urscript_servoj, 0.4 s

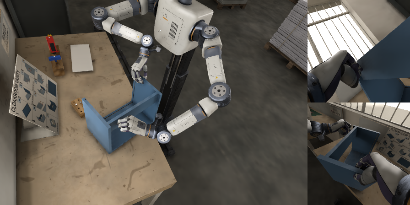R joints 76 19 -101 131 26 -83 126, 376 87 1115, -1 45 -89, 100 2 0, 10, tips 16 32 124, 24 56 125, 4 57 125, -12 57 122, -28 57 109. L joints 69 53 -106 70 47 49 33, 658 239 1099, 55 -65 -53, -34 41 -85, 0, tips 21 -44 80, 18 -45 124, 6 -43 74, -10 -40 66, -22 -39 59. Torso joints 884. Base. Camera 965 631 1888, -52 -38 -76, -72 67 16
servoj([1.3307, 0.3238, -1.7546, 2.2899, 0.4562, -1.4473, 2.1964]) # right
rq_move(229) # right
set_thumb([0.016, 0.032, 0.124]) # right
set_index([0.024, 0.056, 0.125]) # right
set_middle([0.004, 0.057, 0.125]) # right
set_ring([-0.012, 0.057, 0.122]) # right
set_little([-0.028, 0.057, 0.109]) # right
servoj([1.2002, 0.9211, -1.8492, 1.2173, 0.8177, 0.8613, 0.5748]) # left
rq_move(255) # left
set_thumb([0.021, -0.044, 0.080]) # left
set_index([0.018, -0.045, 0.124]) # left
set_middle([0.006, -0.043, 0.074]) # left
set_ring([-0.010, -0.040, 0.066]) # left
set_little([-0.022, -0.039, 0.059]) # left
set_torso([0.884])
set_base([0.000, 0.000, 0.0000])

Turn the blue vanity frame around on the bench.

servoj([1.2792, 0.1106, -1.7129, 2.1652, 0.4635, -1.6915, 2.3653]) # right
rq_move(255) # right
set_thumb([0.022, 0.069, 0.106]) # right
set_index([0.019, 0.037, 0.116]) # right
set_middle([0.005, 0.050, 0.122]) # right
set_ring([-0.012, 0.053, 0.120]) # right
set_little([-0.028, 0.056, 0.109]) # right
servoj([1.2328, 0.7695, -1.8907, 1.0064, 0.7380, 0.9618, 0.7205]) # left
rq_move(254) # left
set_thumb([0.022, -0.044, 0.080]) # left
set_index([0.016, -0.050, 0.125]) # left
set_ring([-0.010, -0.041, 0.066]) # left
set_base([0.000, 0.000, -0.0001])
